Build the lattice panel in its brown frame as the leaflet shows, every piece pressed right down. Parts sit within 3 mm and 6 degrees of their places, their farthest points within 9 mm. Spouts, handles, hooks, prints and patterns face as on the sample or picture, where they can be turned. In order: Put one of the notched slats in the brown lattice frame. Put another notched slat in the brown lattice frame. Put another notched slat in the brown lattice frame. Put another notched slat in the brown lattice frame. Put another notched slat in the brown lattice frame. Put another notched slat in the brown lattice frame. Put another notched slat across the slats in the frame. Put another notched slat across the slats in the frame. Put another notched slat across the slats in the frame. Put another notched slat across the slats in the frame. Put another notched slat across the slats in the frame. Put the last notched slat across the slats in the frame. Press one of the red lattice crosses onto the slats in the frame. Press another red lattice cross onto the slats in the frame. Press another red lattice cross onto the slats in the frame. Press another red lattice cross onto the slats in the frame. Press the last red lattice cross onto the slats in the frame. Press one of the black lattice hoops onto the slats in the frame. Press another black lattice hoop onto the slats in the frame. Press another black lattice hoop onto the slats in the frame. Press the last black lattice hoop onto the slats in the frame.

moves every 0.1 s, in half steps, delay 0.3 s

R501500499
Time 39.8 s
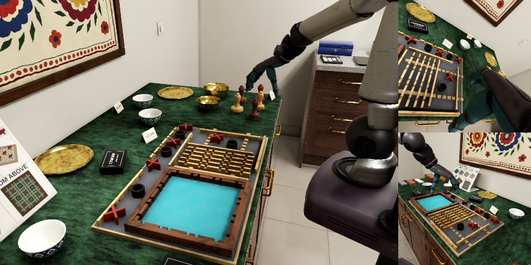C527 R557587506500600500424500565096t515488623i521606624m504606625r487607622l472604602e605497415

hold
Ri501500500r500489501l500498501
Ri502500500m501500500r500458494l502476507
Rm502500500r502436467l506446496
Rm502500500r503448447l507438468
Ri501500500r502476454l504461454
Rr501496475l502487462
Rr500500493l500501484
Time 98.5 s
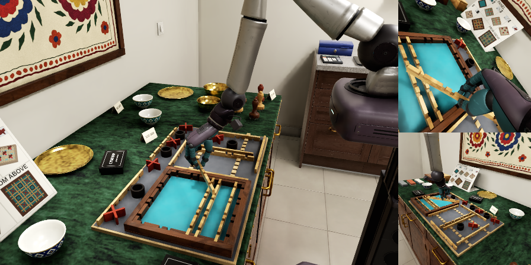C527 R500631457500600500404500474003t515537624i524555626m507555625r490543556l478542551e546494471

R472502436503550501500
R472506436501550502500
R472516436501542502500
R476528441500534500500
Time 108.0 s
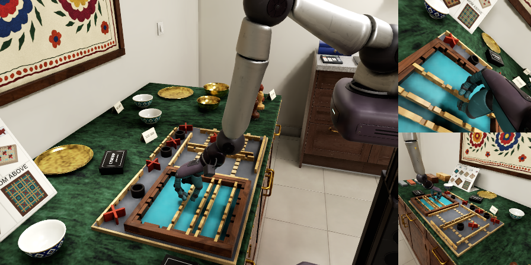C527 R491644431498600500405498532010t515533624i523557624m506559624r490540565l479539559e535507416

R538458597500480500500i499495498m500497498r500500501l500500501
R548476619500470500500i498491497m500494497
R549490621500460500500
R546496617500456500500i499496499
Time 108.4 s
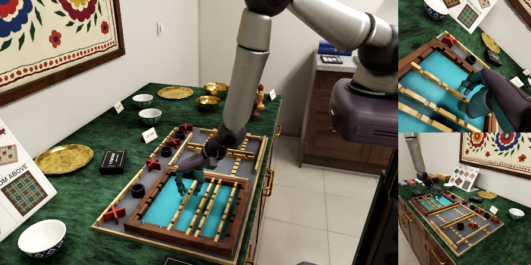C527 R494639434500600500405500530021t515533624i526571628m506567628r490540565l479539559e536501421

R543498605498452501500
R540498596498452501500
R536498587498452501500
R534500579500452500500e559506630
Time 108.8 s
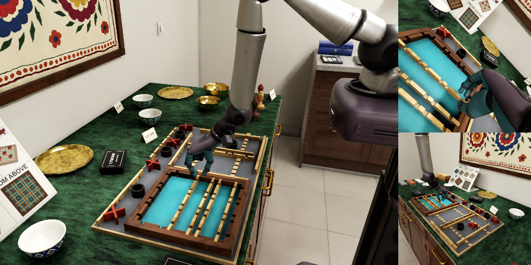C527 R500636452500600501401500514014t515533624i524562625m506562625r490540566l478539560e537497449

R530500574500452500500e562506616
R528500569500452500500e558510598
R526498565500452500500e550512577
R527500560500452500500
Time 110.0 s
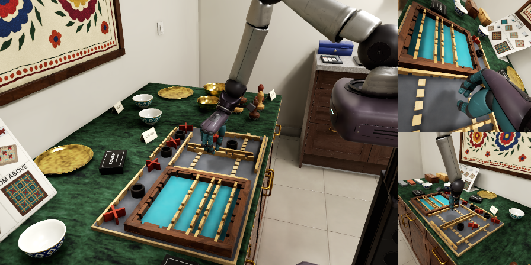C527 R514636489500600500426500433013t515533624i524561625m506561625r490540566l478539560e553501489

R519508544500454500500
R520514548502458499500
R520520544502466499500e498542518
R516524532500478500500
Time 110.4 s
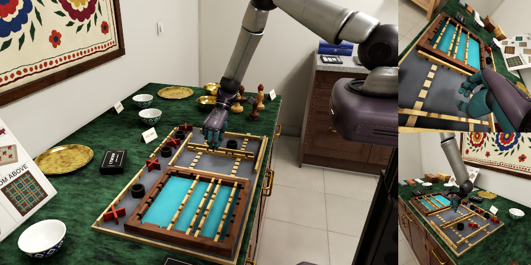C527 R517636496499600500444499417013t515533624i524561625m506561625r490540566l478539560e551506490

R509522518
R505514507500496500500
hold
hold
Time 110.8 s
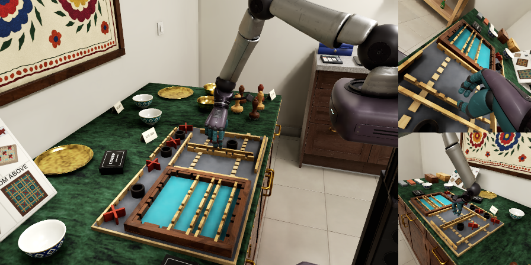C527 R520639504500600500466500406013t515533624i524561625m506561625r490540566l478539560e550513492

R501500497
hold
hold
hold
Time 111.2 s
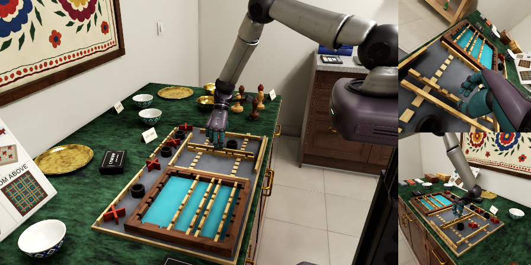C527 R521641505500600500468500405013t515533624i524561625m506561625r490540566l478539560e550515493

R501498497
R500498496
hold
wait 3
R500516500
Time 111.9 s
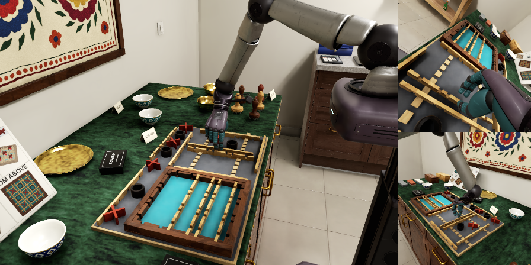C527 R520641504500600500468500405013t515533624i524561625m506561625r490540566l478539560e550515493

R499532498
R499542498
R501536497
R502522499
R502510499
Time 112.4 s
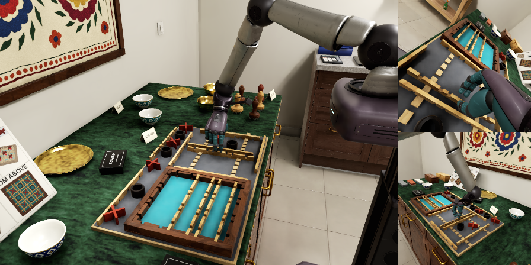C527 R520644504500600500468500405013t515533624i524561625m506561625r490540566l478539560e550517493

hold
hold
hold
Rt500504500i500495500m500495500
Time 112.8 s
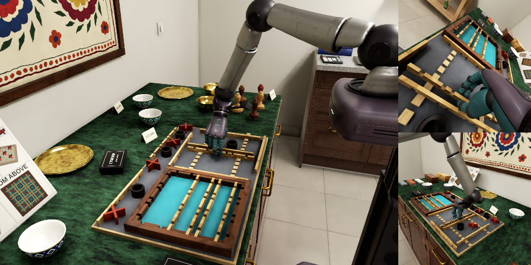C527 R520648504500600500468500405013t515533624i524561625m506561625r490540566l478539560e549521494

hold
Ri500495500m500495500
Rt500504500i500495500m500495500
Rt500499500i500499500m500495500
Rt501506498i499497499m500498499l501500499
Rt501513496i498495498m499496497r500500497l501500497
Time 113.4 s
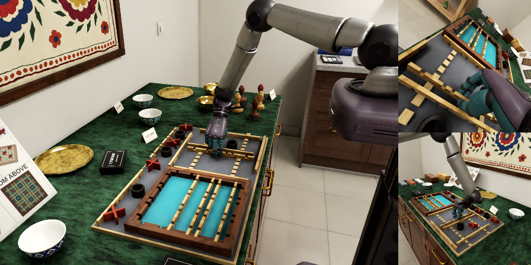C527 R520648504500600500468500405007t515536624i524557625m506557625r490540566l478539560e549521494

Rt502519493i498493497m499494496
R502496499m499493496r500500497
R502486499t502517494i498491497m499492496r500500497l501501497
R502470499
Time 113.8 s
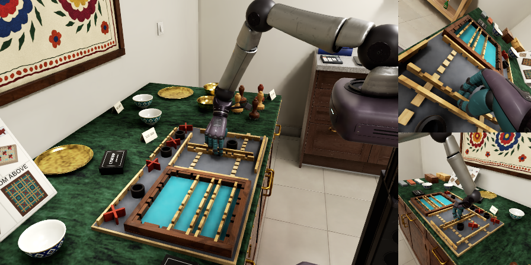C527 R520648504500600500468500405004t515536624i524555625m507555626r490540565l479539559e549521494

R502446499r500500497
R500428496r500500497l500500498
R490422478500508500500e507428478
R480428456500516500500r500501497l500500498e505428473
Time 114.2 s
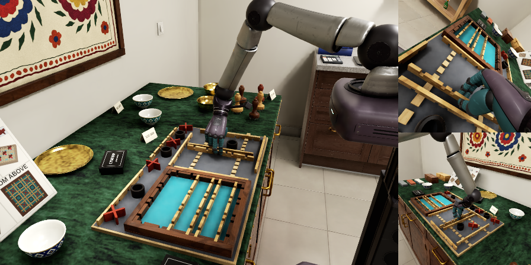C527 R520646504500600500468500405003t515537624i523555626m506556625r490540561l479540555e549520493

R470450436500530500500e503436469
R465470428500540500500e500450470
R465486428500546500500r500501499l500501499e501460474
R465494430500548500500
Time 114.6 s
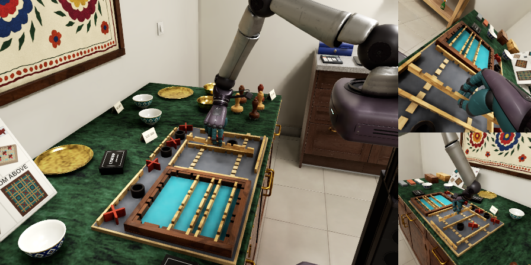C527 R519636503500600500466500406003t515537624i523555626m505555625r490540559l479540553e550508490

R465498430500548500500
R465498428501550502500t501516494i499491496r499501499l500501499
R465498430501550502500
R465498430501550502500
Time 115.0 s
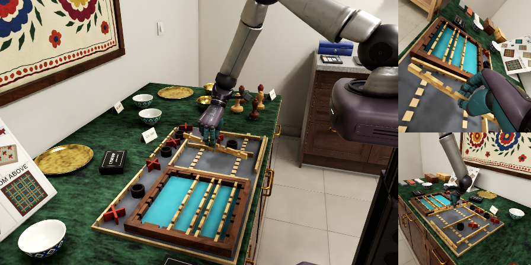C527 R512631490500600500443500418003t515537624i523555626m505555625r490542557l479541552e551500485

R465498430501548502500
R465498430500548500500
R467498429500548500500
R467498429500550500500
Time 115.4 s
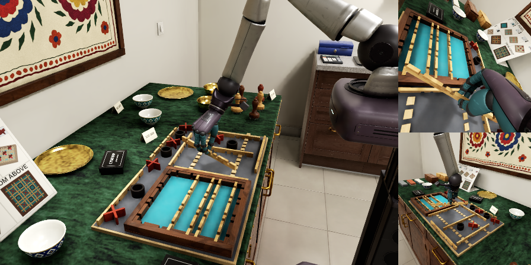C527 R506631478499600501422500438003t514537624i524555625m505556625r490542556l478542551e551496483

R467500429500550500500
R466498432502550499500
R466498432503550501500
R464496432503550501500
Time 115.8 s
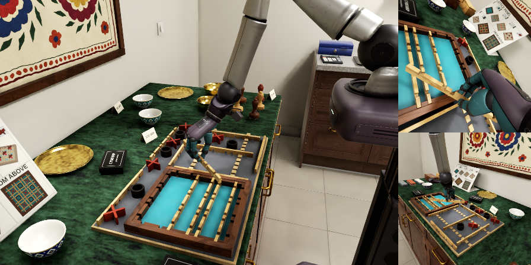C527 R500631466500600501408500462003t514537624i524555625m505556625r490542556l478542551e549495478

R464498432501550502500
R464498432501552502500
R464502430503550501500
R463508428503548501500
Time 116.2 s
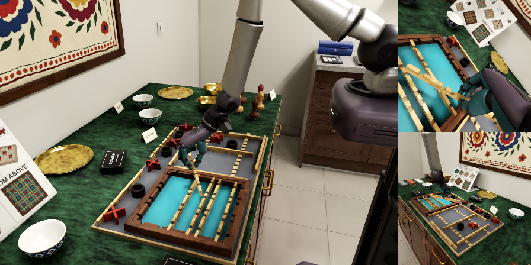C527 R494631454500600501401501490003t514537624i524555625m505556625r490542556l478542551e540493456

R464520432503540501500
R469530439501530502500
R479534461500518500500
R490532478
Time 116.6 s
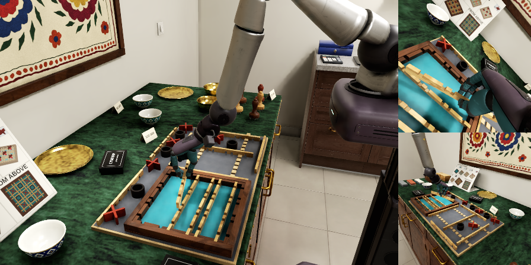C527 R487632442501600502402500518003t514537624i524555625m505556625r490542556l478542551e538495429

R498522494
hold
R503502501501500502500
hold
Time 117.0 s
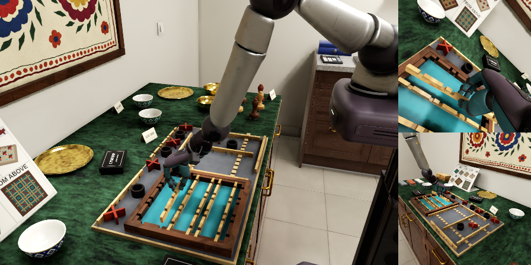C527 R483637434501600502405500531003t514537624i524555625m505556625r490542556l478542551e538503412

hold
hold
hold
hold
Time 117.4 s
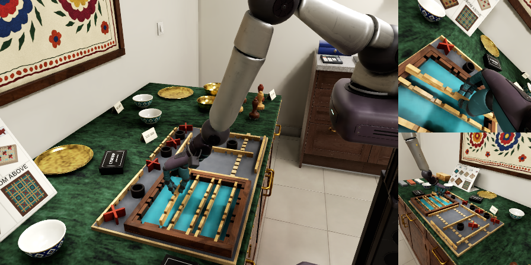C527 R483639434501600502405500532003t514537624i524555625m505556625r490542556l478542551e537505411

R503498503
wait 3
Rr500501500l501499503
hold
hold
Rl501499502
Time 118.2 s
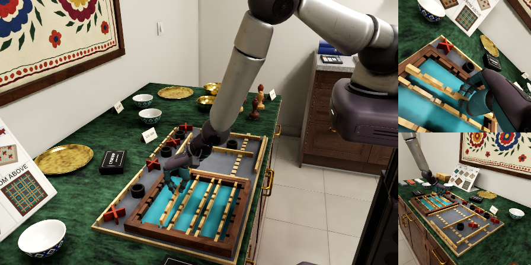C527 R483639434501600503405500532003t514537624i524555625m505556625r490542556l478542551e537505411

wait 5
R503502501500504506500
R503506503500508513500
R505510502500506513500
R503508501501504508500
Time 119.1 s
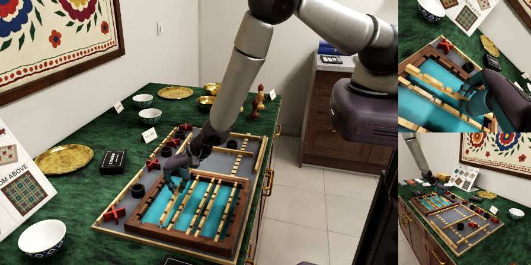C527 R483639434501600503405500532003t514537624i524555625m505556625r490543556l479540554e537505411

R502508499
R501506497
R502506499
R502506499
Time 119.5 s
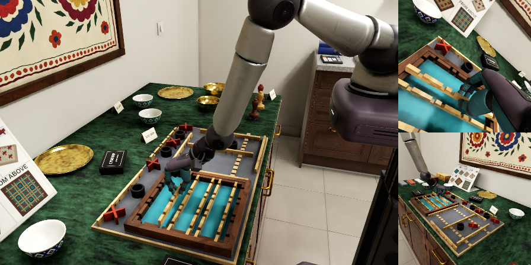C527 R483640434495600503406494534003t514537624i524555625m505556625r490543556l479540554e537507409

R503508501498500501500
R503508501
R503506503496500501500
R503508503
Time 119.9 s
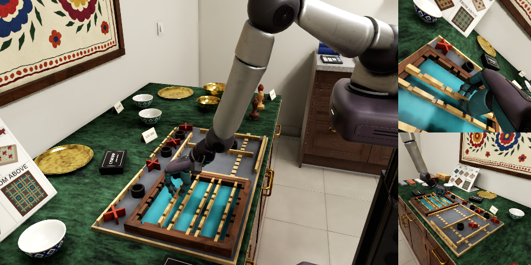C527 R483641434495600503406494535003t514537624i524555625m505556625r490543556l479540554e537509408

hold
hold
hold
R503502501t501512496i499494498m500494498l500499501
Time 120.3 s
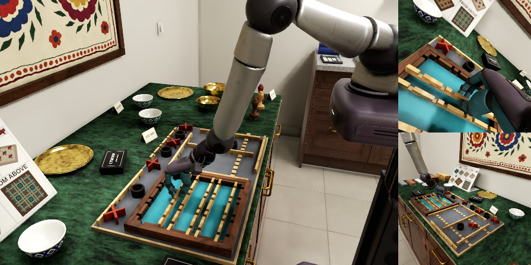C527 R483642434494600502407494535003t514537624i524555625m505555625r490543556l479540554e536509410

R503498501t500504499i500498499m500498499
R503496501t500499500i500501500m500501500l500501500
R503490501t500497500i500503500m500503500l500501499
R505474502t500497500i500504500m500504500
R509460501
R519468495498496494500i500503500r500499501l501500501
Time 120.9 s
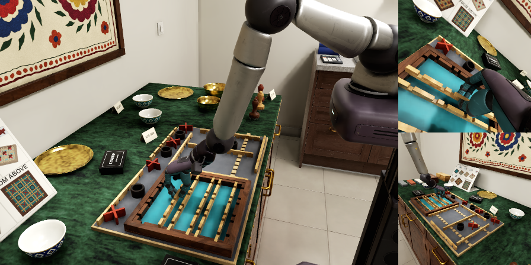C527 R483642434494600501407494535005t514536624i525555625m505556625r490543556l478539555e536509411

R527488492498494488500m500501500r500500503l501499502
R523512494498494488500t501500500i499502500r500499505l501499504
R514524497m501501500r500497505l501499504
R506532500r500498506l500500503
